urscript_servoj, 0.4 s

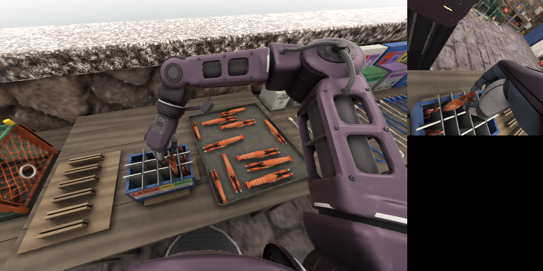R joints 109 15 -99 102 142 -68 -72, 325 84 205, 0 0 -100, -84 54 0, 9, tips 13 24 104, 13 55 105, 6 37 59, -8 35 53, -18 33 47. Torso joints 637. Base. Head -1 50. Camera 128 -3 521, 64 -2 -77, -3 -100 0
servoj([1.8949, 0.2560, -1.7240, 1.7798, 2.4771, -1.1861, -1.2542])
rq_move(226)
set_thumb([0.013, 0.024, 0.104])
set_index([0.013, 0.055, 0.105])
set_middle([0.006, 0.037, 0.059])
set_ring([-0.008, 0.035, 0.053])
set_little([-0.018, 0.033, 0.047])
set_torso([0.637])
set_base([0.000, 0.000, 0.0000])
set_head([-0.0258, 0.8723])

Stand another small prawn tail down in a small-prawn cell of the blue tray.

servoj([1.9302, 0.2580, -1.6976, 1.7573, 2.5169, -1.2280, -1.2485])
rq_move(255)
set_thumb([0.013, 0.028, 0.104])
set_index([0.013, 0.051, 0.105])
set_middle([0.006, 0.037, 0.060])
set_ring([-0.008, 0.034, 0.053])
set_little([-0.018, 0.033, 0.048])
set_base([0.000, 0.000, 0.0003])
